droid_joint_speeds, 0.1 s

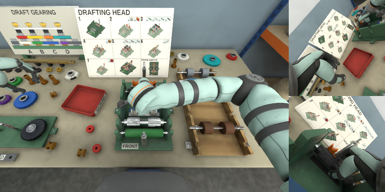R joints 84 31 -73 117 71 -128 141, 499 5 50, 22 -4 -97, 97 -1 22, 28, tips 12 18 105, 17 58 105, 3 60 105. L joints 120 123 -97 132 119 -64 25, 418 347 192, 0 0 -100, -90 43 0, 30, tips 12 -18 104, 17 -61 105, 3 -61 105. Torso joints 159. Base. Head 0 42. Camera 197 2 459, 56 0 -83, 0 -100 0

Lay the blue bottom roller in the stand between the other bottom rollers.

[0.00, 0.00, 0.00, 0.00, 0.00, 0.00, 0.00, 0.61, 0.000, 0.000, 0.000, 0.000, 0.000, 0.000, 0.000, 0.000, 0.000, 0.00, 0.00, 0.00, 0.00, 0.00, 0.00, 0.00, 0.62, 0.000, 0.000, 0.000, 0.000, 0.000, 0.000, 0.000, 0.000, 0.000, 0.000, 0.000, 0.000, 0.00, 0.00, 0.00]
